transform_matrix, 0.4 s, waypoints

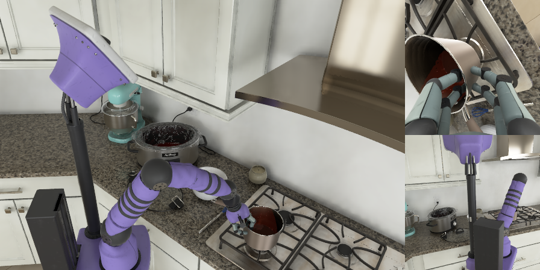R 571 50 1050, 39 5 -92, -91 -14 -39, 2, tips 18 -14 146, 18 4 144, -18 5 144, -18 -12 148. Camera 248 -919 2159, 11 83 -55, 99 -11 4
matrix: 0.151 -0.909 0.388 0.571 -0.989 -0.143 0.049 0.050 0.011 -0.390 -0.921 1.050; gripper: 0.002; thumb: 0.018 -0.014 0.146; index: 0.018 0.004 0.144; middle: -0.018 0.005 0.144; ring: -0.018 -0.012 0.148

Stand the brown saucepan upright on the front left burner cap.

matrix: 0.150 -0.910 0.388 0.571 -0.989 -0.142 0.049 0.049 0.011 -0.391 -0.921 1.049; gripper: 0.038; thumb: 0.018 -0.030 0.146; index: 0.018 0.026 0.146; middle: -0.018 0.024 0.146; ring: -0.018 -0.027 0.146
